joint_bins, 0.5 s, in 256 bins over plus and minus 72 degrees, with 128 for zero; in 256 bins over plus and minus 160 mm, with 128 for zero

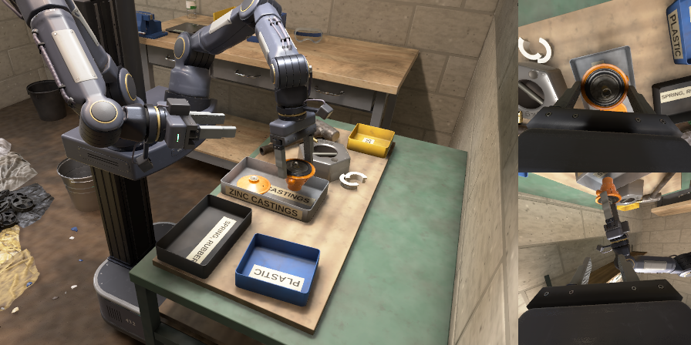R joints 61 13 23 106 64 71 53, 463 -315 1149, 63 75 -19, -77 64 0, 50. L joints -27 67 24 53 -44 69 35, 567 -151 996, 19 -7 -98, -34 -94 0, 86. Torso joints 550. Base. Camera 812 -927 1501, -34 77 -55, 90 43 4

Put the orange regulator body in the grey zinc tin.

128 128 128 128 128 128 128 115 129 131 126 131 127 122 130 222 128 128 128 128
